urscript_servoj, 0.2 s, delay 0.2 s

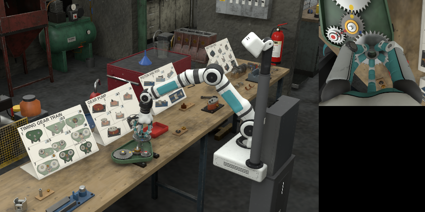R joints -22 32 87 0 54 99, 638 238 114, 11 5 -99, 24 -97 -2, 30, tips 0 -25 147, 23 -8 146, 14 19 147, -13 18 146, -22 -8 147. Torso joints 627. Base. Camera -727 1859 1247, 55 -72 -41, -79 -61 0
servoj([-0.3877, 0.5636, 1.5225, 0.0031, 0.9347, 1.7202])
rq_move(206)
set_thumb([0.000, -0.025, 0.147])
set_index([0.023, -0.008, 0.146])
set_middle([0.014, 0.019, 0.147])
set_ring([-0.013, 0.018, 0.146])
set_little([-0.022, -0.008, 0.147])
set_torso([0.627])
set_base([0.000, 0.000, 0.0000])

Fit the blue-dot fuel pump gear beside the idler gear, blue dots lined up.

servoj([-0.3725, 0.7045, 1.3200, 0.0058, 1.1112, 1.8664])
rq_move(230)
set_thumb([0.000, 0.003, 0.130])
set_index([-0.012, 0.002, 0.120])
set_middle([-0.006, -0.011, 0.122])
set_ring([0.008, -0.007, 0.123])
set_little([0.011, -0.001, 0.125])
set_base([0.000, 0.000, -0.0001])
